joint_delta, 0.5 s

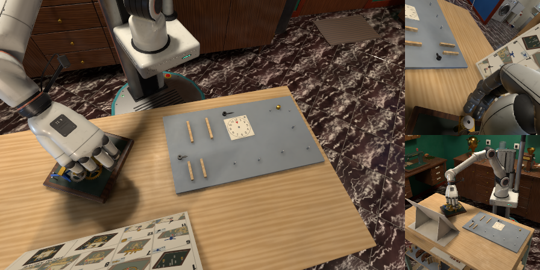R joints 52 23 93 23 71 -115, 522 -371 85, 1 0 -100, 93 38 1, 29, tips 21 41 176, 33 92 178, 9 91 177, -14 57 94, -30 55 85. Torso joints 391. Base. Camera 870 -300 661, -38 30 -87, 55 83 5

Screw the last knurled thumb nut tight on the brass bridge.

R500500500500500500486t500507500i500492500m500491500r500500500l500500500
